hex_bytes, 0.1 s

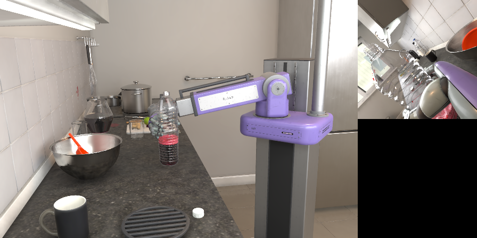R -46 308 1212, 71 10 -69, -70 0 -72, 71, tips 15 6 123, 21 95 121, 4 88 123, -13 91 120, -28 95 102. Camera 476, -1 23 97, 100 3 0

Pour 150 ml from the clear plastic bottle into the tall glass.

8568017F8800800800676800800800800800800800800800800800800800800800
